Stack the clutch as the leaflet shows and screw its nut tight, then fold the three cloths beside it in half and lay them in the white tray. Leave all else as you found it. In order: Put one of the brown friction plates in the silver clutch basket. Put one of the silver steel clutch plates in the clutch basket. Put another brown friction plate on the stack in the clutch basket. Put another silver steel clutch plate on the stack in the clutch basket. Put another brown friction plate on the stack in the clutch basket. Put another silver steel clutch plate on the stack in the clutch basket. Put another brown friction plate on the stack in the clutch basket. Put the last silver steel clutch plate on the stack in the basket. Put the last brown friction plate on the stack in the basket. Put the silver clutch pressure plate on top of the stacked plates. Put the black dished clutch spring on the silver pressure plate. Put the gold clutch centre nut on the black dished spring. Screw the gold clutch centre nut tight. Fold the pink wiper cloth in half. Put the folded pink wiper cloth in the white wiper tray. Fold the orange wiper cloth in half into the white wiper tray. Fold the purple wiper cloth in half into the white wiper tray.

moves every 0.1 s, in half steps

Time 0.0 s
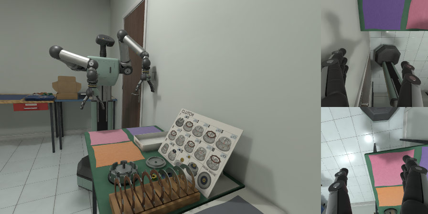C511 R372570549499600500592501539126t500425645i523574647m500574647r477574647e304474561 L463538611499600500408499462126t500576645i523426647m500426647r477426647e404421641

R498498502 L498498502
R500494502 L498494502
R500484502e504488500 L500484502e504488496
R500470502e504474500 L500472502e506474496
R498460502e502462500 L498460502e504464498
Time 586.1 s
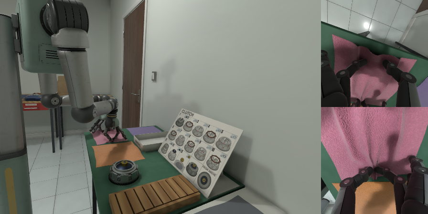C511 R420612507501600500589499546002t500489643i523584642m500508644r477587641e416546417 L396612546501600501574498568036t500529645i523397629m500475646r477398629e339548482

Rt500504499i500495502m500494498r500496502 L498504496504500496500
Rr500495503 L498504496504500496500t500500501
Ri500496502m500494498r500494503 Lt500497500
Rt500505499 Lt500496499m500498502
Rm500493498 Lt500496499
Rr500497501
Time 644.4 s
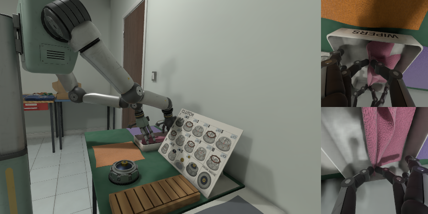C511 R521603517522595521455491589000t500490644i523578645m500508645r477577645e463524432 L477604500530595507454508588001t500499643i523422645m500480645r477423645e370540494

R496500498
R496502498 L498502500
R498502500 L498504500
R498504500 L498506500
R496504498 L498506500
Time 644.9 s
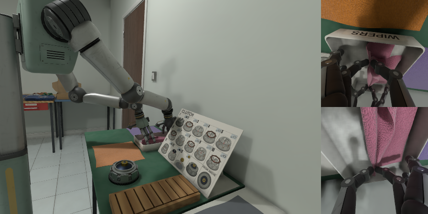C511 R521605517522595521455491589000t500490644i523578645m500508645r477577645e463524432 L477606500530595507454508588001t500499643i523422645m500480645r477423645e371540494

R496506498502502498500 L496506500502502500500
R498508498 L496508500
R498506498500502500500 L496508500
R498504500 L498506502
R496504498 L498504502500502500500
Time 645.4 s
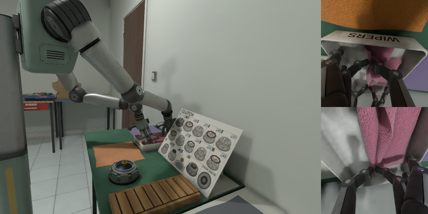C511 R521607517523595521457491590000t500490644i523578645m500508645r477577645e462523433 L477608501530595507455507589001t500499643i523422645m500480645r477423645e371540495

R496504498 L496504500
L496504500
R498500498
hold
hold
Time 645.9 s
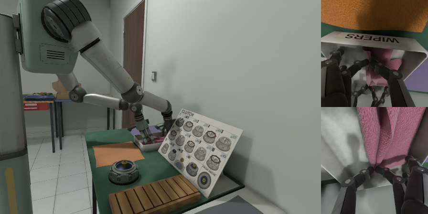C511 R521608517523595521456491590000t500490644i523578645m500508645r477577645e462523433 L477609501530595507456507589001t500499643i523422645m500480645r477423645e371540495

hold
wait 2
R496492500 L498494500
R496486500 L496486500
R496478500498500498500 L496480500
R496472502 L496474502500498498500
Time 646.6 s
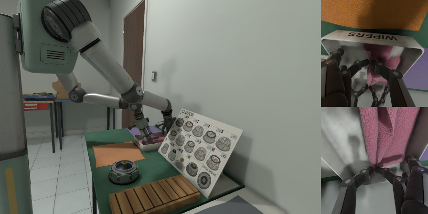C511 R520605518524595520456492590000t500490644i523578645m500508645r477577645e462524432 L477606501530595507455508589001t500499643i523422645m500480645r477423645e370540495

R494466504498500498500 L496468502
R494462506496500496500 L494464504500498500500
R494460508496500496500 L494460506
R492456510496502498500 L492458508498498500500
R491454510496502498500 L491456510
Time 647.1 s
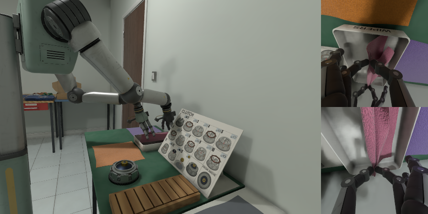C511 R519595520526595517457496590000t500490644i523578645m500508645r477577645e462524433 L476596503530595506454509588001t500499643i523422645m500480645r477423645e369541493

R489454513496502496500 L487456513
R485454513494502496500 L485452517
R481452515494502498500 L481454517
R479454515496504498500 L479456519
R479460513496506498500 L477460519502502500500
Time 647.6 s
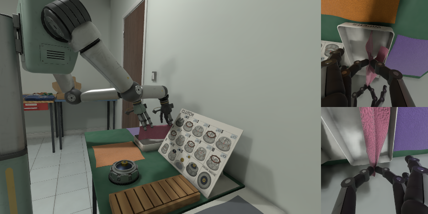C511 R515583523529595512460501591000t500490644i523578645m500508645r477577645e461523436 L471584508531595507454509588001t500499643i523422645m500480645r477423645e367542491

R479468513496506498500 L475466521
R477474513498506498500 L475476519500502500500
R477484511498506500500 L475486519500504500500
R476490509500506502500 L473490519502504502500
R472492507500508502500 L469494520502504502500
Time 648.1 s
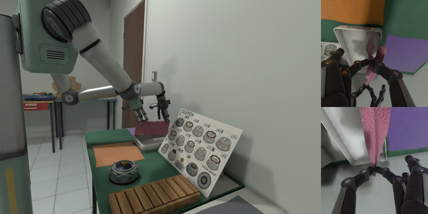C511 R509578527529595509465502594000t500490644i523578645m500508645r477577645e458522439 L464579513530595506457508590001t500499643i523422645m500480645r477423645e364544487

R470494503500510502500 L467494522502506502500
R468494500502512502500 L463496520504510504500
R466494498502514502500 L461494522504512504500
R464496496502516504500 L459494522502512504500
R464494496502518504500 L457496522502512504500e485504483
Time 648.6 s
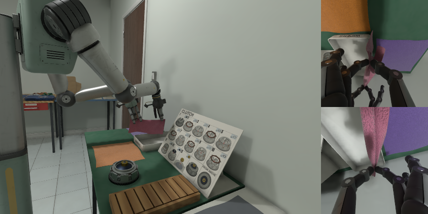C511 R500577527527596506478500598000t500490644i523578645m500508645r477577645e454525439 L454578520528596506466504594001t500499643i523422645m500480645r477423645e360545483

R462496494502520504500 L457496522504514504500e481506489
R460496492502520504500 L455496524504514506500e486504491
R457496490504520506500 L455496524504516506500e490502491
R457496488504520506500 L455496524504516506500e490502491
R455498488502520506500 L457496522504516506500e492502494
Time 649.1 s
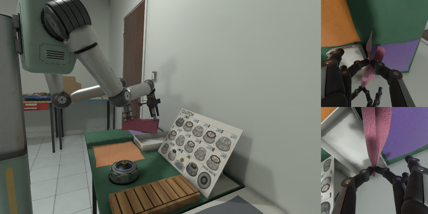C511 R489576524524597505497496600000t500490644i523578645m500508645r477577645e447530437 L442577526524597505480500598001t500499643i523422645m500480645r477423645e356546478

R455496488502522504500 L457496522504518506500e492502496
R455498486504522504500 L459496524504518506500e492502498
R457498486504522506500 L459498522504518506500e492502500
R455498488502522506500 L461498520504518506500e492502502
R455498488502520506500 L465498522504518506500e496500504
